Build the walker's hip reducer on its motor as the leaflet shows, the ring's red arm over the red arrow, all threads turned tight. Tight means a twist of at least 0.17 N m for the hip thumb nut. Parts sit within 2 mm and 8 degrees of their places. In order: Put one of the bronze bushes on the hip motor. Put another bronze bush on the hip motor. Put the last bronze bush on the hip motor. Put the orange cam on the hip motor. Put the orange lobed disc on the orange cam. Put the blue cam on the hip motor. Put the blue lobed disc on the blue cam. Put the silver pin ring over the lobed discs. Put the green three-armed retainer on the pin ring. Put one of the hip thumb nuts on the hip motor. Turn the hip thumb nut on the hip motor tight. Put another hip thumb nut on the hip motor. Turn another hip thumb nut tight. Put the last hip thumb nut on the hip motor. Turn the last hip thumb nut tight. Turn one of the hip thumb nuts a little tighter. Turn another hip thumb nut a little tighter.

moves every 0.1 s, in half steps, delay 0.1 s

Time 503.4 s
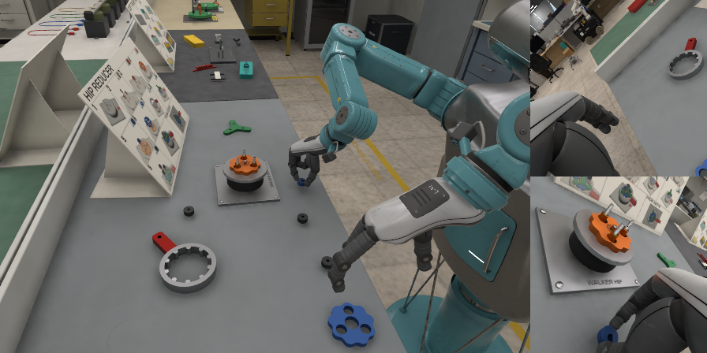C536 R524631429500600500424500564009t516529624i516563626m506544566e550565483 L538589320499600500598501521096t515512623i521394624m504394625e606572276

R488456500500460500500
R484454501498450500500
R484452501498442500500
R482454502500440500500
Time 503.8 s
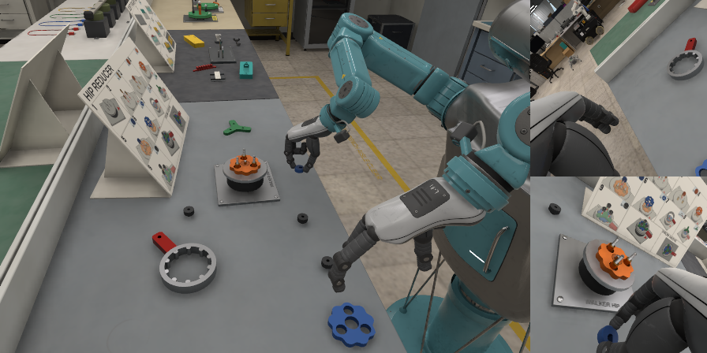C536 R522622429500600500406500534009t516529624i516563626m507544564e555563493 L538589320499600500598501521096t515512623i521394624m504394625e606572276

R476458503500438500500
R472464504500436500500
R466472505500436500500
R464478503500438500500
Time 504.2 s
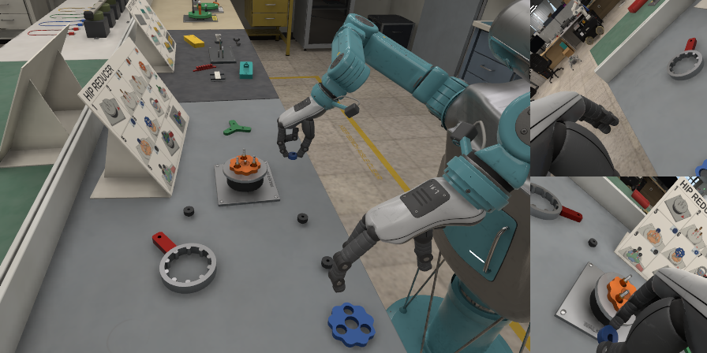C536 R516613430500600500401500488009t516529624i516563626m507544564e561566504 L538588321499600500598501521096t515512623i521394624m504394625e606572276

R460484502500438500500
R458490503498436502500
R456496505498436502500
R454498505500436500500
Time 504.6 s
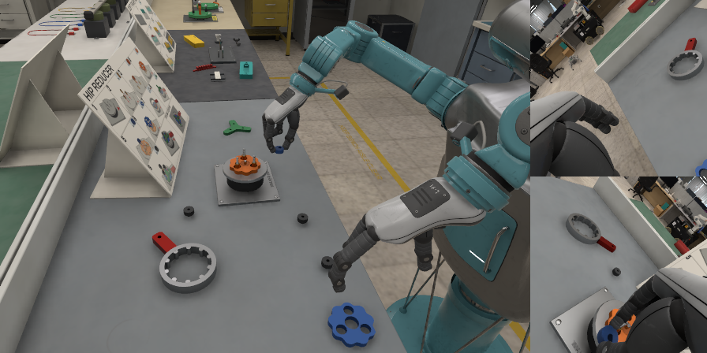C536 R508611430500600500414500450009t516529624i516563626m507544564e563570507 L538589320499600500598501521096t515512623i521394624m504394625e606572276

R452500504500436500500
R449502502500438502500e474512475
R450502504500442502500
R452500504500448502500
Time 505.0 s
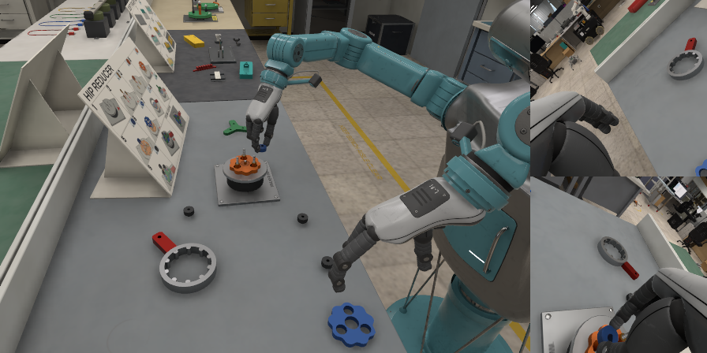C536 R496611431500600500449500414009t516529624i516563626m507544564e557575502 L538589320499600500598501521096t515512623i521394624m504394625e605572276

R460512502500460502500
R468526502500474502500
R480534502500486500500
R492536502500496500500
